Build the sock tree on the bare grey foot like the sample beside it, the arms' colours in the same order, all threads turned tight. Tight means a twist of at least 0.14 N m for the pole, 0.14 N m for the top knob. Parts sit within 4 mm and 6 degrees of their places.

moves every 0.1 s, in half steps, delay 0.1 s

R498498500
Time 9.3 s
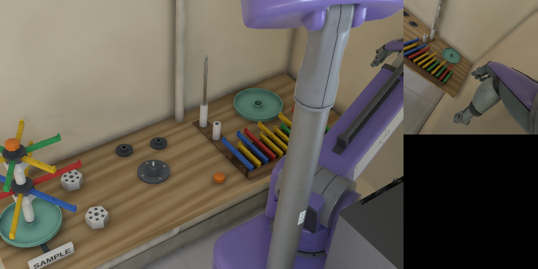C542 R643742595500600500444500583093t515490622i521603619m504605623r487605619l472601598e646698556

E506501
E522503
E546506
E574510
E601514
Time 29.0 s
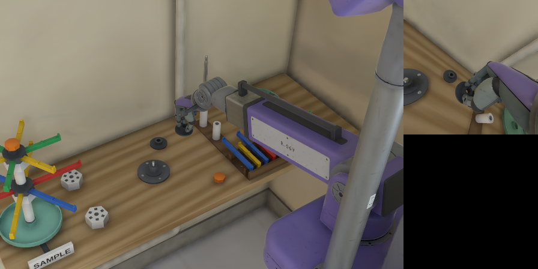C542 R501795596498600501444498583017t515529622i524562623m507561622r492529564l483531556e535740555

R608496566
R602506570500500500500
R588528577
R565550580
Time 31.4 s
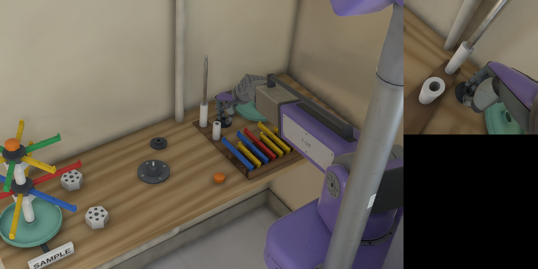C542 R531817630500600500444500583018t515529621i524563623m507561622r492529564l483531556e557759587

Rt500499500i500501500m500502500r500500499
R502500501t500498500i500502500m500503500r500500501l500500501
R508482506t500494501i500506500m500508501r500500502l500500502
R519462515501500498500t500489501i500509500m500514501r500500505l500500504
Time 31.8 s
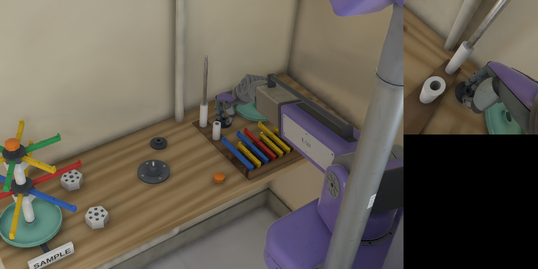C542 R531817630499600500444500583022t515528621i524565623m507564622r492529565l483531557e557759587

R546462534t500493501m500510500r500499506l500500508
R570472553t500497500m500505500r500502508l500501510
R583482564t500501500i500502500l500501506
R585484564r499502505l499501504
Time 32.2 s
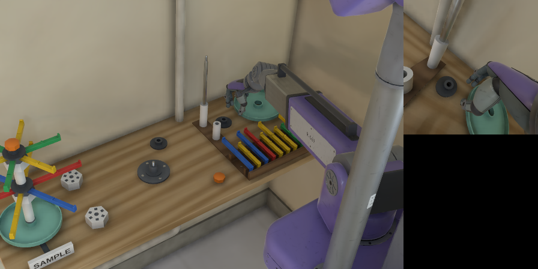C542 R542810639500600500444500583039t515520622i524573623m507575623r492529573l482532565e564754593

R583488564l500501502
R577494558r500501503l500501502
R556510542l500500502
R531522523l500500503
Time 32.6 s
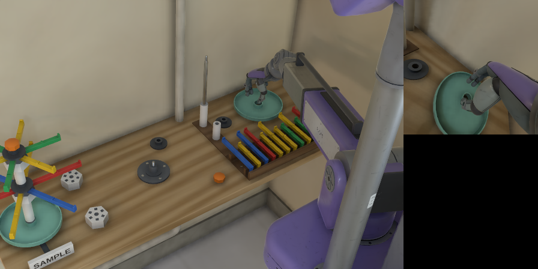C542 R558809652500600500444500583038t515521622i524574623m507575623r491531577l482533568e579752605

R512518508
hold
R501500498
hold
hold
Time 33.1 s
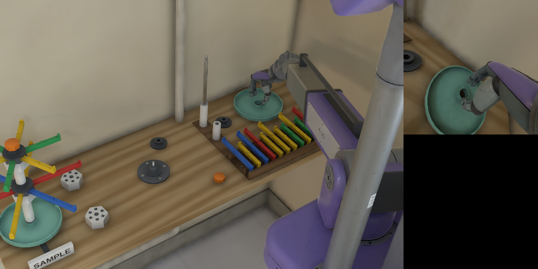C542 R561812653500600500444500583038t515521622i524574623m507575623r492532578l482532570e582755609

hold
hold
R499498497
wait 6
R501504498
R503510497
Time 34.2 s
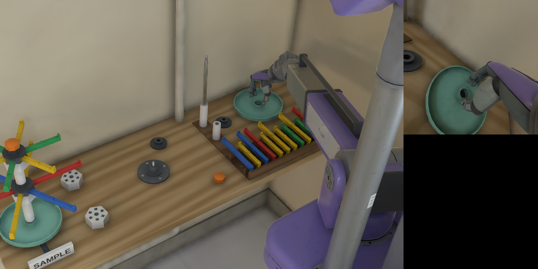C542 R561812653500600500444500583038t515521622i524574623m507575623r492532578l482532570e582755608

R503516497502502501500
R501518498
R501516498499500502500
R501512498
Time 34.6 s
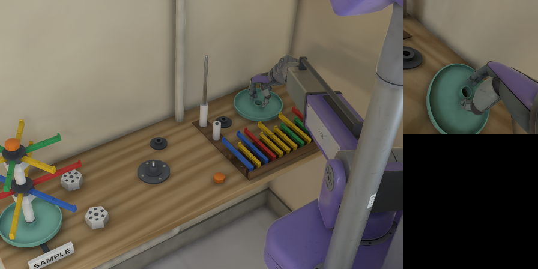C542 R561816653500600501444499583038t515521622i524574623m507575623r492532578l482532570e582758608

R501504498499500502500
hold
hold
R502498501
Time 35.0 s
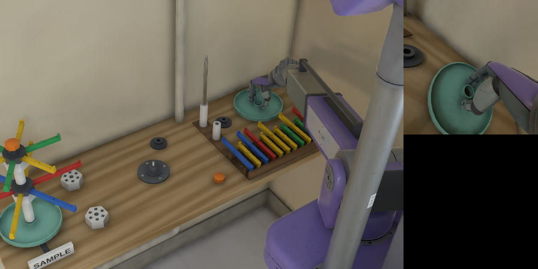C542 R561817653499600500444499583038t515521622i524574623m507575623r492532578l482532570e583760608

hold
hold
Rt500503500i500497500m500496500
R501498498501500498500t500505500i500496500m500495500
Rm500495500
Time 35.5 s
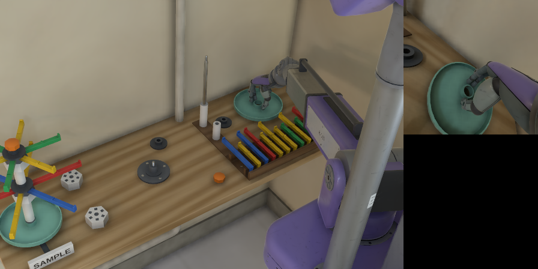C542 R561817653499600500444499583037t515521622i524573623m507574623r492532578l482532570e583760608

Rt500504500i500496500m500495500
Rt500504500i500496500m500495500
Rt500499500i500496500m500499500
Rt500504499i499499500m500498499
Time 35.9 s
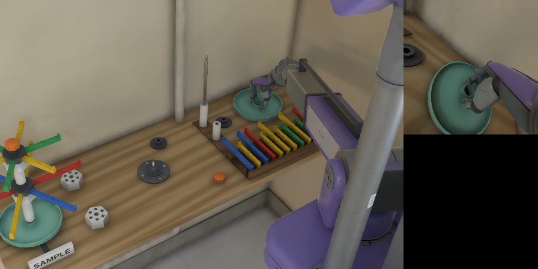C542 R561817653500600500444500583028t515525622i524569623m507568623r492532578l482532570e582760608

Rt501513496i499496499m499494498r500499496l501499498
R499494497t502521493i498492498m499490496l501499496
R496464489500498500500t502522493i499490498m499489496r500499496l502499496
R490430478500496500500i499489498m500489496r500499496l502499496
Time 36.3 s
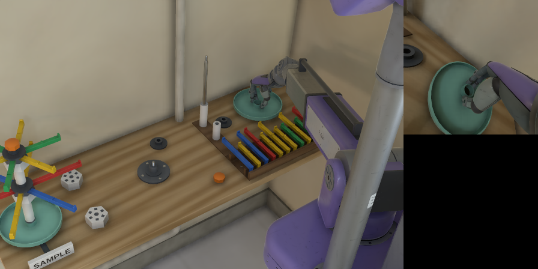C542 R561816653500600500444500583026t515527621i524568623m506567623r492531576l482532568e582759608

R481406459499492502500r500499496l502500496
R472394441498486504500r500499496l501499496
R467390432498484505500r500499496l501499496
R463392426498484505500r500499496l500499496
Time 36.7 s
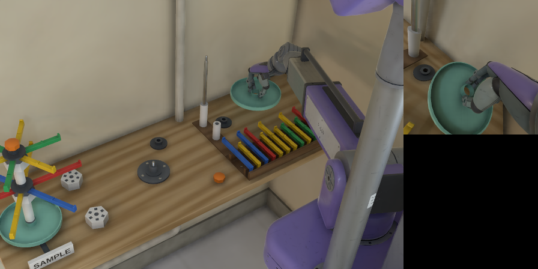C542 R556797644498600500438499579025t515527622i524568623m506567623r492530572l484531562e581744601

R457402419498486505500r500499496
R450414412496488505500r500499496
R439440402r500499496l500501498
R430466396496498500500
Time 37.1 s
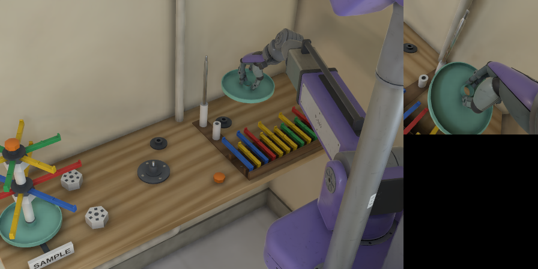C542 R546777626495600498431499573025t515527622i524568623m506567623r492528568l483530559e576727587

R425494394496502500500
R423516398496504500500r500500497
R421534401495506498500
R420544405495508496500
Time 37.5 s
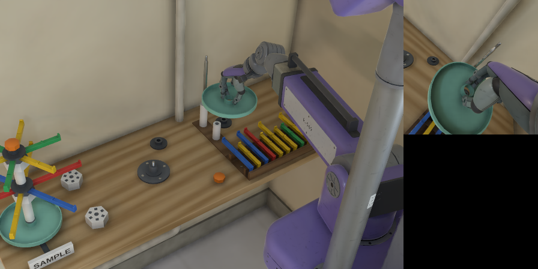C542 R530778604496600495433501574025t515527622i524568623m506567623r492528565l483531557e564725567

R416550414497510497500
R410550422498510499500
R405550424498510499500
R403546424501508498500
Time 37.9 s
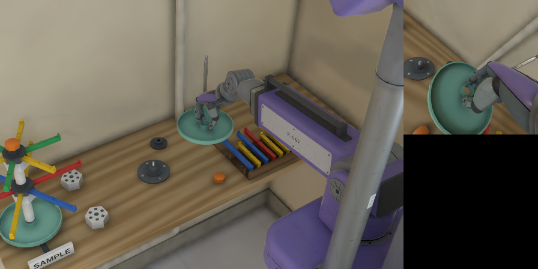C542 R512788587498600494438504579025t515527622i524568623m506567623r492528564l483531557e548732551

R397540432503508499500
R392536443504506500500
R386538456507504499500
R392542467509504500500
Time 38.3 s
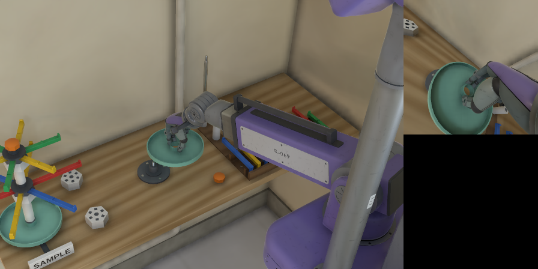C542 R489798573500600497443503582025t515527622i524568623m506567623r492528564l483531557e529740538

R427550483
R467554492
R490534498
hold
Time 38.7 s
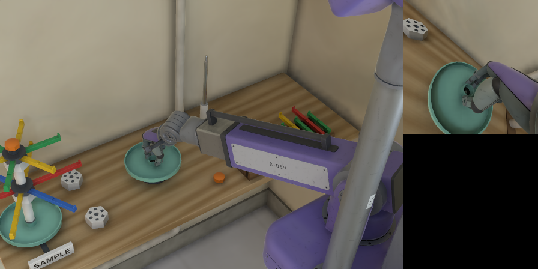C542 R475808570501600500444500583025t515527622i524568623m506567623r492528564l483531557e513749534

hold
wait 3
R504498502
R505498502
hold
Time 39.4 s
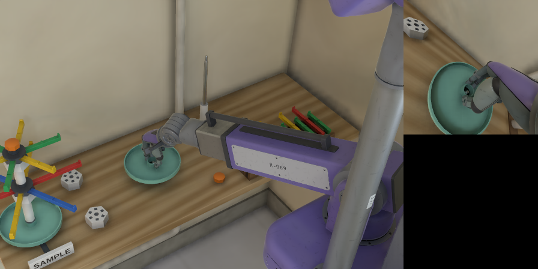C542 R475809570500600500444500583025t515527622i524568623m506567623r492528564l483531557e513751534

hold
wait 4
R503500499500500504500
R504502500501500507500
R504508500
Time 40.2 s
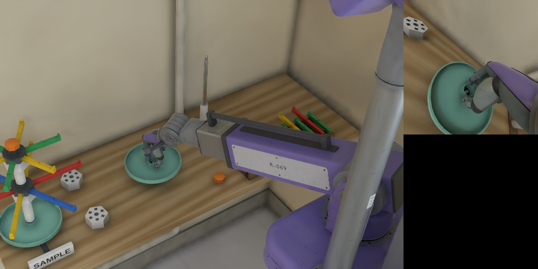C542 R476809570499600500444499583025t515527622i524568623m506567623r492528564l483531557e514751534

R504512500
R503518499
R503520499
R502516501
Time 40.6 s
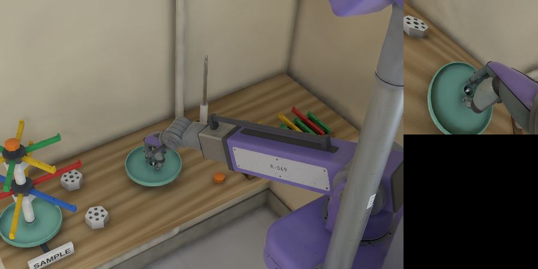C542 R476812570497600500444498583025t515527622i524568623m506567623r492528564l483531557e515754534

R502510501
R502504501
hold
hold
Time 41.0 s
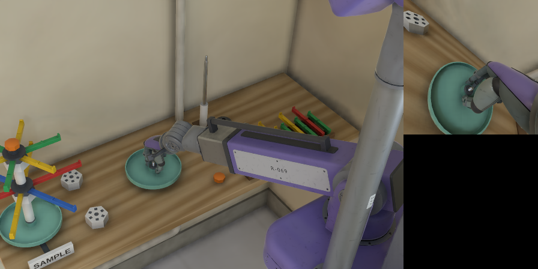C542 R476815570497600500444498583025t515527622i524568623m506567623r492528564l483531557e515756534

R503500499499500502500t500510498i499494499m500495499
Rt500499500i500499500m500499500r500500501
R502498501497500501500i500501500m500501500r500500499
Rr500500499
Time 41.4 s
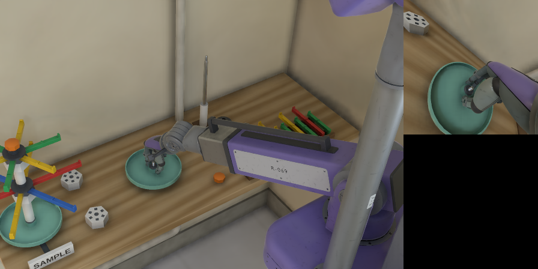C542 R476815570496600500444498583027t515526622i524569623m507568623r493528565l483531557e515756534

R502500501t500500499i500501500m500501500r500500499
R504494502502502501500i500501500m500501500
R508468506500506500500t500496500i500505500m500505500r500500501l500500501
R516442514499512502500t500495501r500500504l500500502
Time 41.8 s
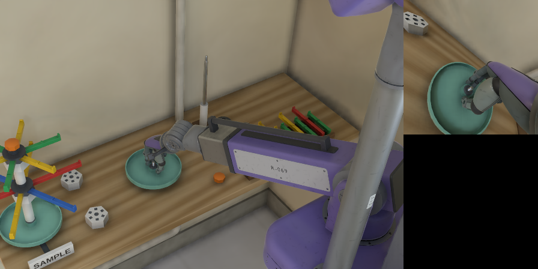C542 R476814570496600500445498583030t515525621i524570623m507569623r493528565l483531557e515756534

R541432536497528507500t500497501r499502508l500500509
R568436559494544513500l500500506
R587454576493558516500i499500500r499502506l500501506
R593474581494564519500
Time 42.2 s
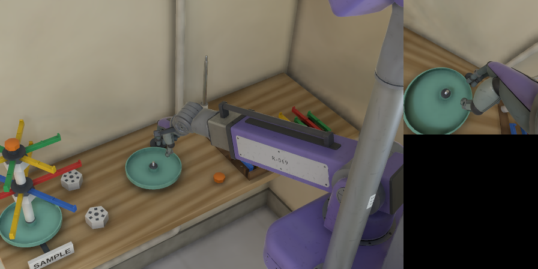C542 R486801579489599498466498594038t515521622i524574623m507574623r492530572l483531564e520746538

R594486584497566521500r500501503
R597494583499566522500r500501503l500500502
R597500583504568521500r500501503l500500502
R597502583506568520500l499501505
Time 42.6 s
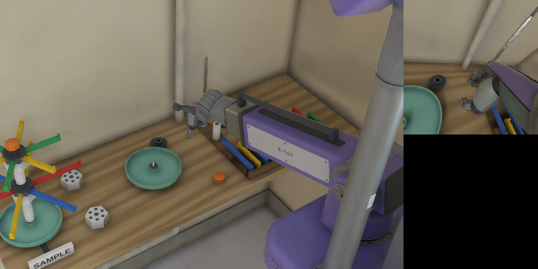C542 R505798596474596504513500599038t515521622i523574623m507574623r492531576l483531566e532744547

R591500580507566518500
R581502578508562517500l500501503
R547506567508544512500
R512508551506528507500
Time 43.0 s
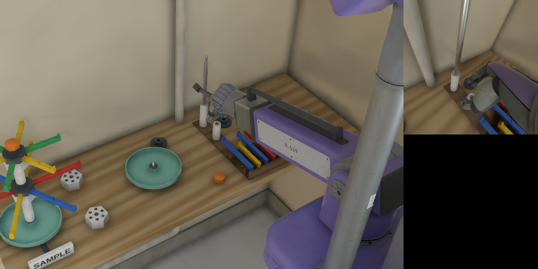C542 R522799613467592521555501584038t515521622i523574623m507574623r492531578l482532570e539746556

R498506530504514502500
hold
R502500501
hold
